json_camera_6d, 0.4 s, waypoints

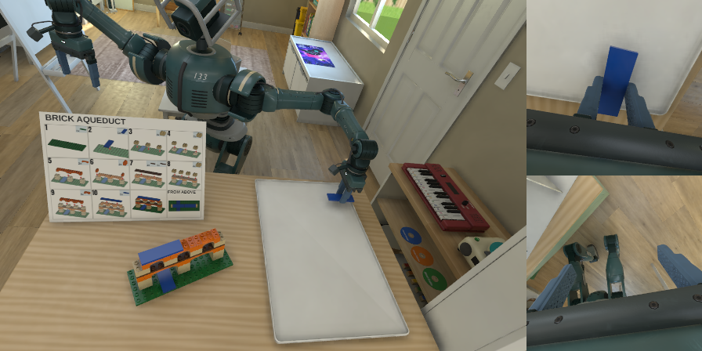R -559 -304 879, -17 73 66, -89 -40 22, 110. L 279 73 1021, -17 74 66, -7 -67 74, 31. Base. Camera 1526, 17 -73 -66
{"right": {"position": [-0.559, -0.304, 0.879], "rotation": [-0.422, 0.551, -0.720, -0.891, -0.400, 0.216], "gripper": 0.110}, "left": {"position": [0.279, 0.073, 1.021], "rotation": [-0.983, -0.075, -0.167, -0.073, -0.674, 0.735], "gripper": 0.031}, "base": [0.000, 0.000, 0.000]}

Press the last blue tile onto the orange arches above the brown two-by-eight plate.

{"right": {"position": [-0.560, -0.304, 0.879], "rotation": [-0.422, 0.551, -0.720, -0.891, -0.400, 0.216], "gripper": 0.110}, "left": {"position": [0.167, 0.072, 0.917], "rotation": [-0.966, 0.009, -0.260, -0.196, -0.680, 0.706], "gripper": 0.000}, "base": [0.000, 0.000, 0.000]}
